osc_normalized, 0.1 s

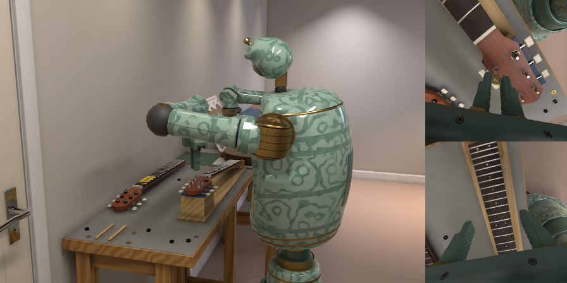R 339 -470 162, 0 0 -100, -100 1 0, 70. L 368 -52 164, 0 0 -100, -63 78 0, 15. Base. Camera -90 1447 606, 25 -94 -22, -97 -26 1

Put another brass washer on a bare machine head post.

[0.000, 0.000, 0.000, 0.000, 0.000, 0.000, -0.26, -0.002, -0.002, -0.017, 0.000, 0.000, 0.000, 1.00, 0.000, 0.000, 0.000]
